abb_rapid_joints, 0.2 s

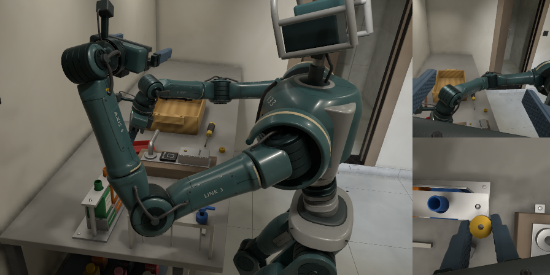R joints 75 6 -68 75 -122 88 33, 565 44 176, 32 17 -93, 48 -87 0, 25. L joints 66 40 2 95 -54 91 -27, 398 226 554, 5 -100 -7, -99 -4 -14, 110. Torso joints 394. Base. Camera 7 906 748, 28 -83 -47, -94 -35 6
T_ROB_R: MoveAbsJ [75.2,6.0,-67.7,75.1,-122.2,88.0,33.0], vmax, fine, tool0;
T_ROB_R: g_MoveTo 25.5;
T_ROB_L: MoveAbsJ [65.8,40.2,1.6,94.8,-53.6,91.0,-27.4], vmax, fine, tool0;
T_ROB_L: g_MoveTo 110.0;
Set_torso [394.1];
Set_base [0.0,0.0,0.0];

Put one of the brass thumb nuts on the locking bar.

T_ROB_R: MoveAbsJ [75.3,4.8,-67.9,72.6,-122.3,87.1,32.0], vmax, fine, tool0;
T_ROB_R: g_MoveTo 0.1;
T_ROB_L: MoveAbsJ [65.8,40.3,1.6,94.7,-53.6,91.1,-27.4], vmax, fine, tool0;
Set_base [0.1,0.0,0.0];
